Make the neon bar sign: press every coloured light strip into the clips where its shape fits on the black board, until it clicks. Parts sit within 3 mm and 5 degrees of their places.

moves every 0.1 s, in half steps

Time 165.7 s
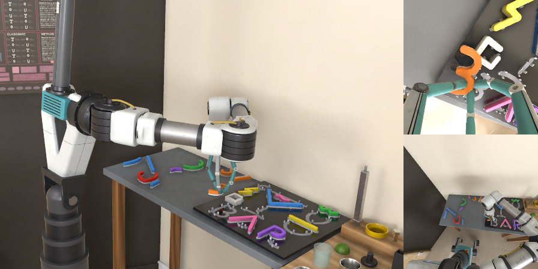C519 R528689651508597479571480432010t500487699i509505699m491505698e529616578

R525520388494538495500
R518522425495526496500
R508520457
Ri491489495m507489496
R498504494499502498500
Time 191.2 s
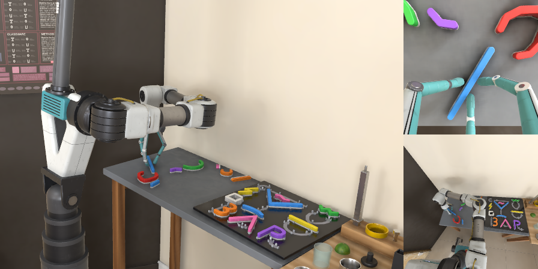C519 R455703746500600500403500475027t500480699i518510699m484509699e506625673

R497506500t500504500i496498500
Rt500504500i496498500m504498500
Rt500504500i496498500
Rt500504500i496498500m503498500
Rt500499500i496497500m499500500
Ri496497500m499500500
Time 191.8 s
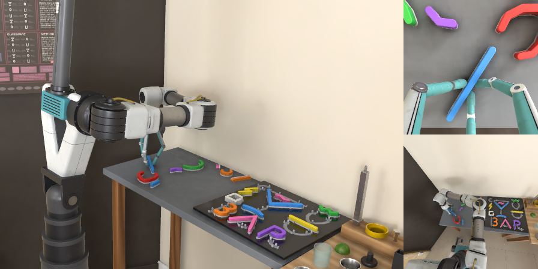C519 R455704746500600500403500475016t500485700i511507700m488507699e506625673

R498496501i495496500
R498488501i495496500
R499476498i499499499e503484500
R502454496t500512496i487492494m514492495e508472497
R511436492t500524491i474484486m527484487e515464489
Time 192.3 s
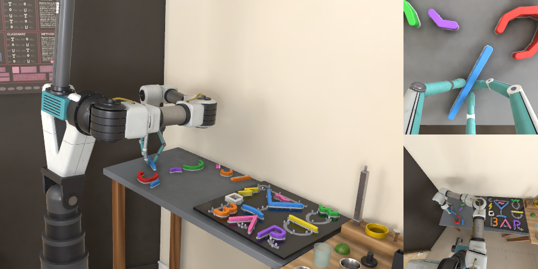C519 R455701746500600500403500475012t500484699i507505699m489506699e506623673

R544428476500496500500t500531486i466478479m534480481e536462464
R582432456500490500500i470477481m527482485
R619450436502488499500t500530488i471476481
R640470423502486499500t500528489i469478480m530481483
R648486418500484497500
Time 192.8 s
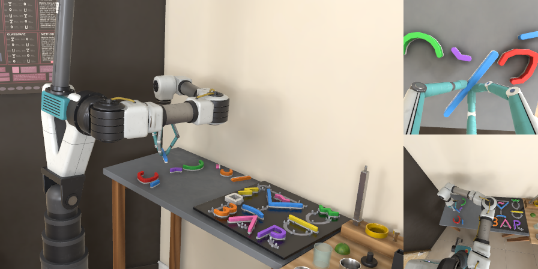C519 R473689737501600501405501470005t500487698i501506698m494505697e518616659

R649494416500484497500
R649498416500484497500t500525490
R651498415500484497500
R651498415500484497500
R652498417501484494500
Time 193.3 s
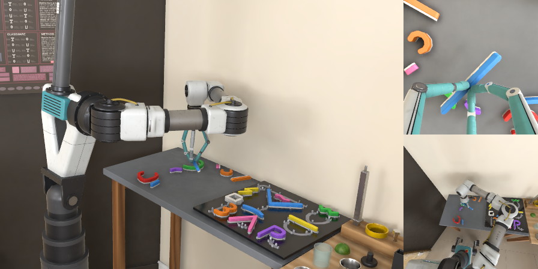C519 R505689719501600503409502459004t500490696i500507698m493505698e530616632

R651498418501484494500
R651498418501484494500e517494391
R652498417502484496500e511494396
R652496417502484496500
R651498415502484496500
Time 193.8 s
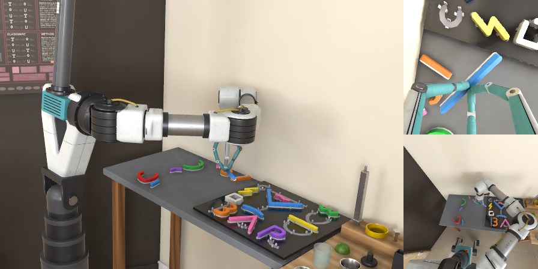C519 R537689702504600504414505448004t500490696i500507698m493505698e533615610

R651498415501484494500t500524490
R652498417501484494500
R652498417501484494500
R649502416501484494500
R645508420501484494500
